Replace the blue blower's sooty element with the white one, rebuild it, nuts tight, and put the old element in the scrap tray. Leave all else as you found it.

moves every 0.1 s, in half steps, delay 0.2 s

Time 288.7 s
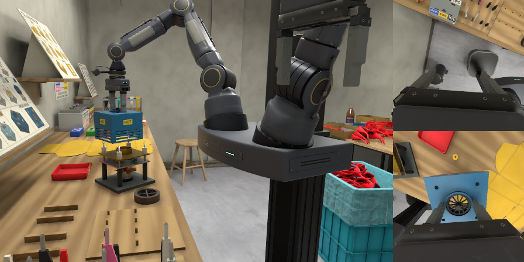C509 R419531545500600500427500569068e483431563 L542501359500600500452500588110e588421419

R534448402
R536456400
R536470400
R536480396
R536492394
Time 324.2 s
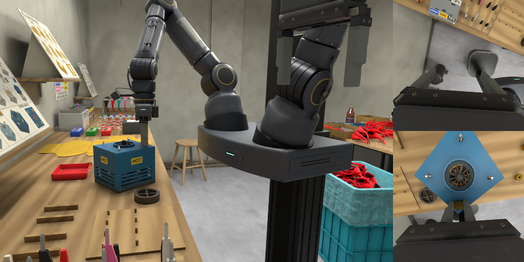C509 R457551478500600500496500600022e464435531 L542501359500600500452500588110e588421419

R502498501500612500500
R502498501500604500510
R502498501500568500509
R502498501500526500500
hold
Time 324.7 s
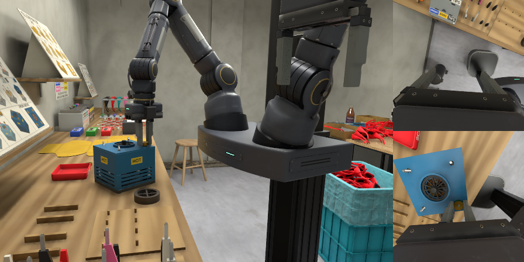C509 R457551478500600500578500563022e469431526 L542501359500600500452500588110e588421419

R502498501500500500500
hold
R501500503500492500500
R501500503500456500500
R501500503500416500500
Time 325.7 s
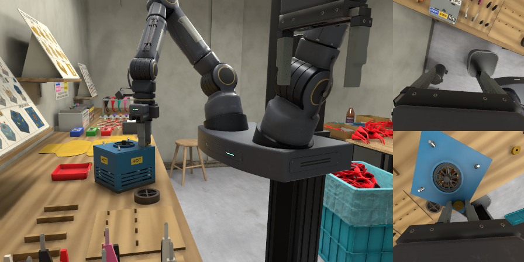C509 R458551478500600500516500599031e466434529 L542501359500600500452500588110e588421420

R502500501500390500500
R501500503500388500500
R501498503500390500500
R501498503500388500500e480520520
R502500501500390500500
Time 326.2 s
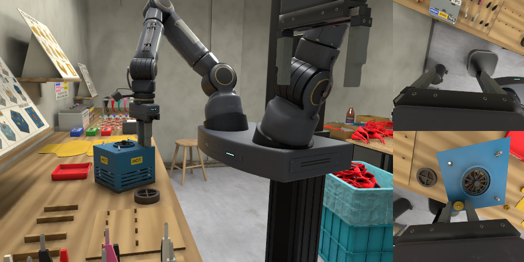C509 R457551478500600500427500568031e461438534 L542501359500600500452500588110e588421420

R500500500500390500500
R501500503500388500500
R501498503500388500500e482524521
R501498503500388500500
R502500501500390500500
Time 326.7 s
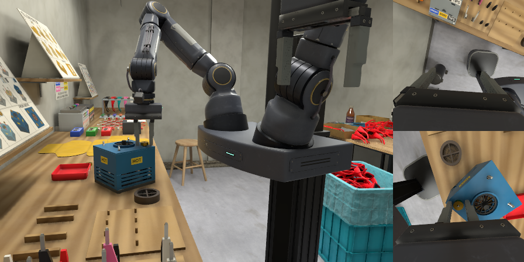C509 R457551478500600500403500477031e457443539 L542501359500600500452500588110e588421420

R502500501500388500500
R501500503500390500500e482526519
R501498503500394500500
R501500503500434500500
R502500501500474500500
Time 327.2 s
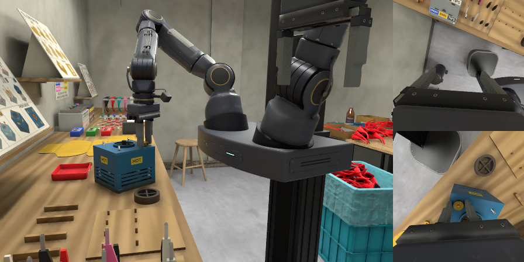C509 R457551478500600501465501406031e452449543 L542501359500600500452500588110e588421420

hold
hold
R502500501498500499479
hold
hold
hold
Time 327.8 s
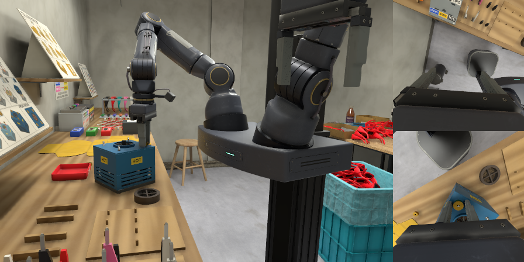C509 R457551478500600500485500401031e451451544 L542501359500600500452500588110e588421420

hold
hold
R500498500499508502500
R500498500499544502500
R500498500500584500500e510482489
R502498501500606500500
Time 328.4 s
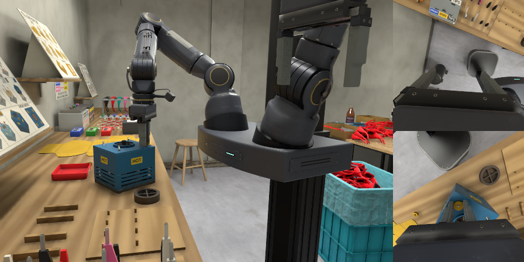C509 R458551478500600500483500401022e451451544 L542501359500600500452500588110e588421420

R502498501500610500500
R501498503500610500500e516478485
R501498503500612500500
R501498503500610500500
R502498501500608500500e515480482
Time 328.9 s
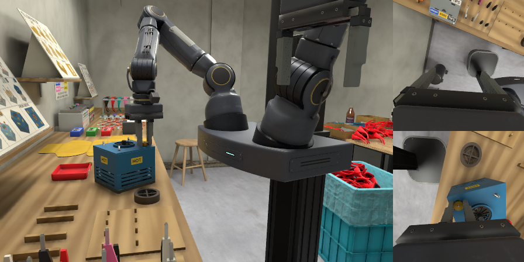C509 R457551478500600500414500449022e455445541 L542501359500600500452500588110e588421419

R502498501500608500500
R502498501500612500500
R502498501500612500500
R502498501500612500500e516484485
R502498501500612500500
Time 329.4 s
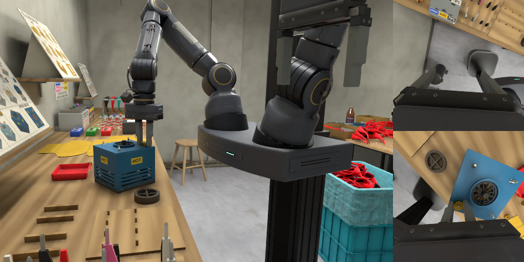C509 R457551478500600500409500541022e459440536 L542501359500600500452500588110e588421419

R502498501500608500500
R502498501500610500500
R502498501500606500500
R502498501500590500500
R502498501500572500500e509492493
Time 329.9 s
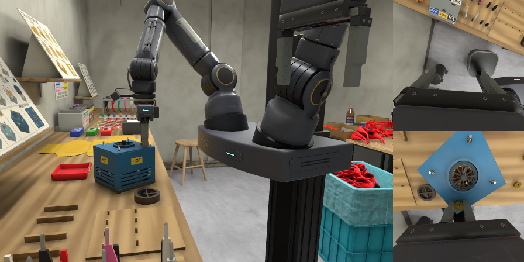C509 R457552478500600500484500599022e464435531 L542501359500600500452500588110e588421420

R502498501500562500500
R502498501500556500500
R502498501500538500500
hold
hold
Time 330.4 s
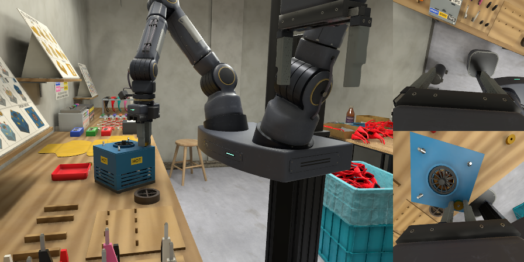C509 R457552478500600500546500589022e467433528 L542501359500600500452500588110e588421420

hold
R502498501498502499510
hold
hold
hold
hold
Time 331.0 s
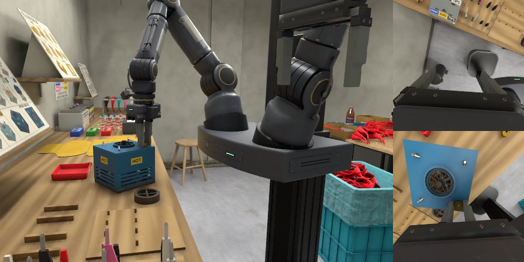C509 R457552478500600500552500585023e467433528 L542501359500600500452500588110e588421420

hold
R499488502
R499470504
R494460511500494500500
R487468523500482500500
R479480535500472500500
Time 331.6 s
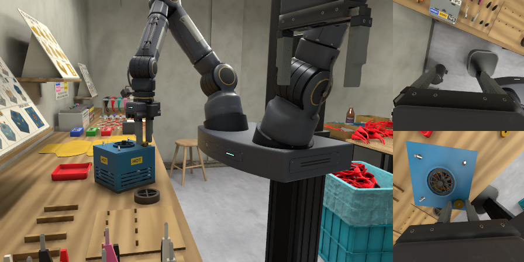C509 R457549478500600500552500585032e469432530 L542501359500600500452500588110e588421420

R472492543500466500500
R468498546500464500503
R465500549502462501500
R466498547501462503500
R468498548499462502500
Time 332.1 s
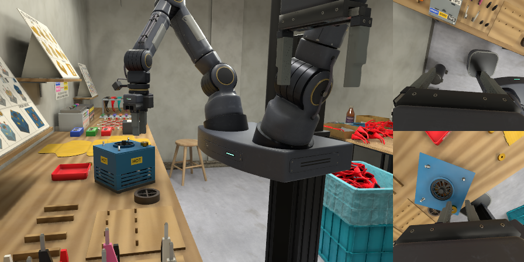C509 R451544487500600500531500595032e472430539 L542501359500600500452500588110e588421419

R468500546500462500500
R468500548500462500500
R466498547500462500500
R468498548500462500500e499508532
R468502546500460500500
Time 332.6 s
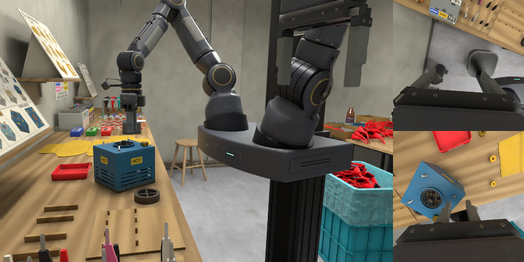C509 R442544498500600500497500600035e473431546 L542501359500600500452500588110e588421420

R468506546502460501500
R470510542502462501500
R470514542500464500500
R471526545500464500500
R468540548499464502500
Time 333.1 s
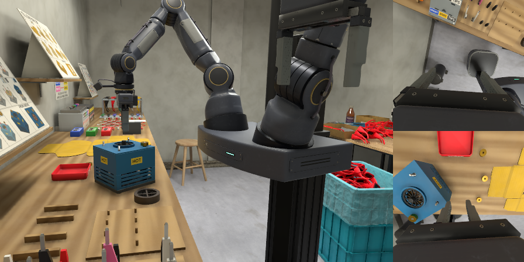C509 R434545510500600500464500593035e472434553 L542501359500600500452500588110e588421419

R465556549499464502500
R465566549500464500500
R467572550502462501500
R468572548500462500500
R470568542499464502500
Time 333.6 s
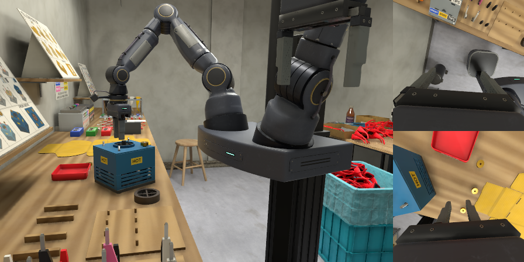C509 R425557522500600500436500577035e465442558 L542501359500600500452500588110e588421419

R473560539499468502500e471554526
R481544529501476503500e480542520
R489528519502486501500
R495512507500494500500
R499504504500496500500
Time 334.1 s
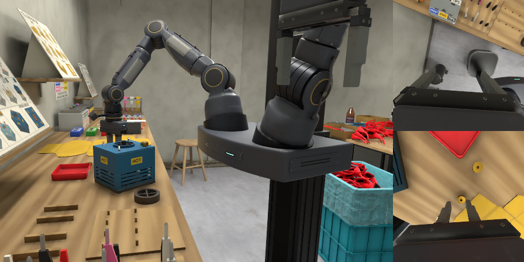C509 R417574532500600500416500555035e456455564 L542501360500600500452500588110e588421420

hold
hold
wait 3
R503498499
hold
hold
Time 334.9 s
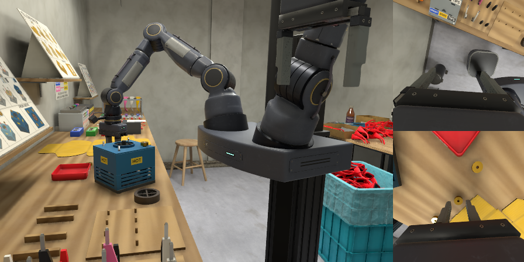C509 R416576533500600500415500552035e455457565 L542501359500600500452500588110e588421420

hold
R502512501
R502524501
R502530501
R502526501
R502518501
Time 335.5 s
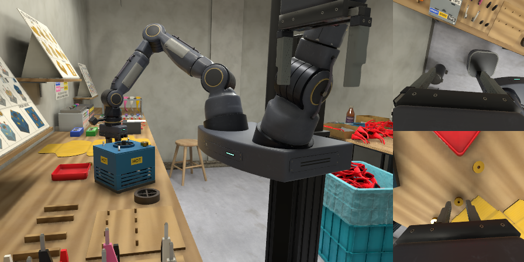C509 R416578533500600500414500552035e454458564 L542501359500600500452500588110e588421420

R502510501
hold
R502500501
R502498501500500500475
hold
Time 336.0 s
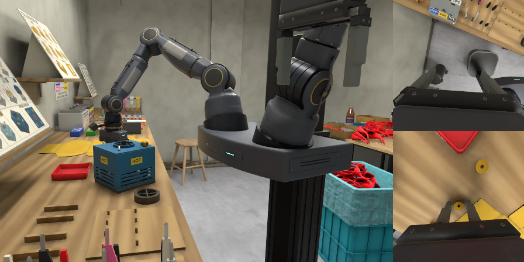C509 R416582533500600500415500552035e452461564 L542501359500600500452500588110e588421420

R502500501
hold
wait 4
R502480501
R503460499
R503448491499492502500
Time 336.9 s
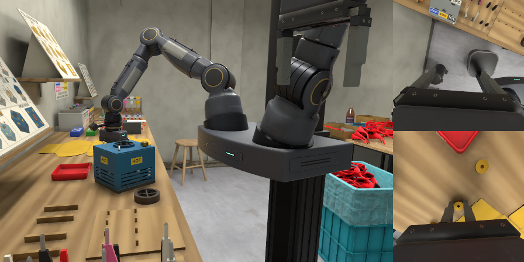C509 R417582533500600500415500552022e452461564 L542501359500600500452500588110e588421420

R505454481500482500500
R506458472500470500500
R507466464500464500500
R509468463500460500500
R510468461500460500500
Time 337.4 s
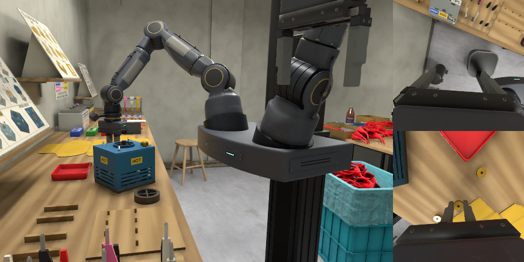C509 R417572529500600500409500542022e456454563 L542501359500600500452500588110e588421420

R509468463500460500500
R508468460500460500500
R508468460500460500500e501496496
R508468460500460500500
R508470460500460500500
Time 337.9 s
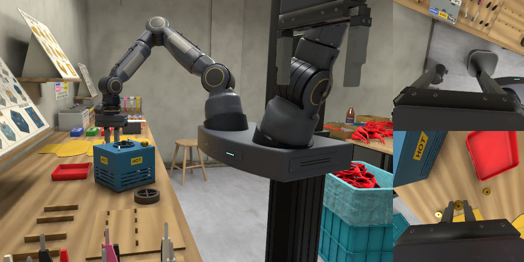C509 R419564519500600500400500507022e457451561 L542501359500600500452500588110e588421420

R508470460500460500500
R510468461500460500500
R509468463498462499500
R509468463498462499500
R508468460500460500500
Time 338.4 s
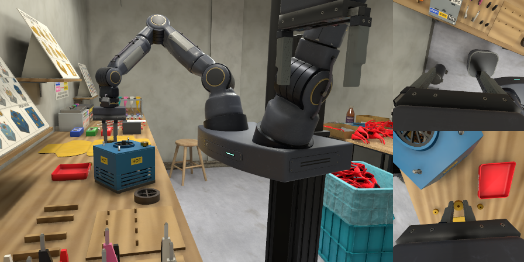C509 R421556509500600500404500472022e458450559 L542501359500600500452500588110e588421420

R508468460500460500500
R507470462500460500500
R508470460500460500500
R508470460500460500500e491506490
R508474460500460500500
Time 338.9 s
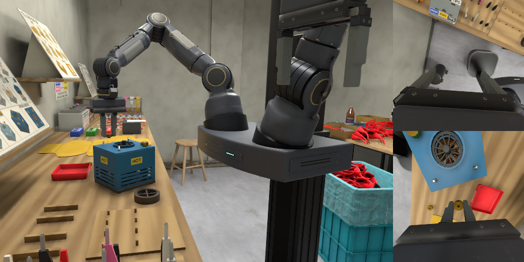C509 R423549499500600500420500440022e457449556 L542501359500600500452500588110e588421420

R509480463500460500500
R509486463500462500500
R507490462499462502500
R507496462499460502500
R509498463500460500500
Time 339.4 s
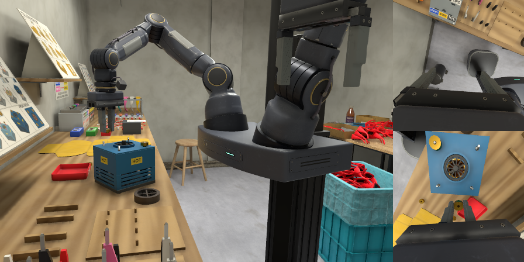C509 R424543489500600500446500416022e454450553 L542501359500600500452500588110e588421420

R509498463500462500500
R509498465500464500500
R505502474500474500500
R505508487498486499500
hold
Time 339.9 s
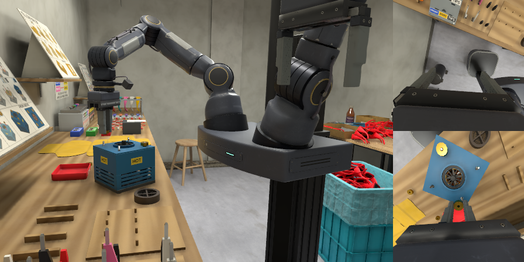C509 R426542479500600500478500403022e450453547 L542501359500600500452500588110e588421420

R501502503500498500500
hold
hold
hold
hold
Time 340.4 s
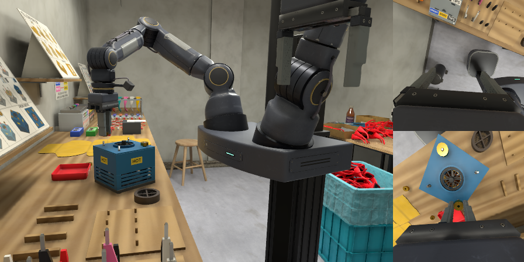C509 R427544477500600500484500401022e449455546 L542501359500600500452500588110e588421420

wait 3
R501500503
R499504502
R497508501
R497508501
R497506501
R497506501
R499506502
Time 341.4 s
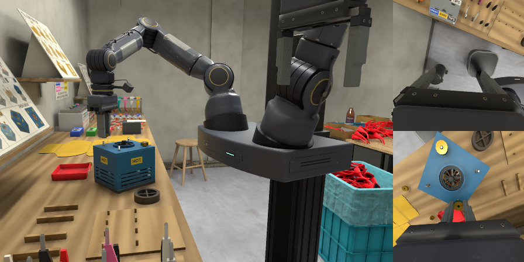C509 R426545477500600500484500401022e448456546 L542501359500600500452500588110e588421420

R499508502e493512502
R501510503
R502510501
R502510501
R502510501
